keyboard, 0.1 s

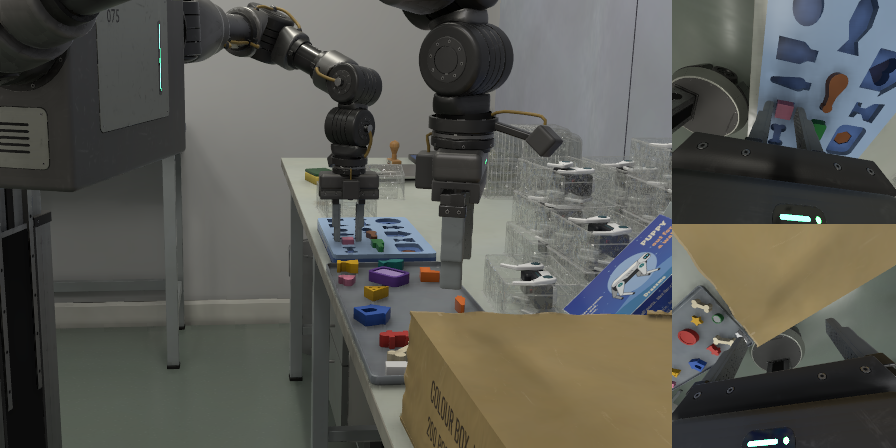R 130 248 926, 0 100 0, -22 0 -98, 110. L 29 410 1718, 0 100 0, 100 0 9, 30. Camera 452, 0 22 98, 100 -2 0

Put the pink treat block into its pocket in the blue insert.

L> z6
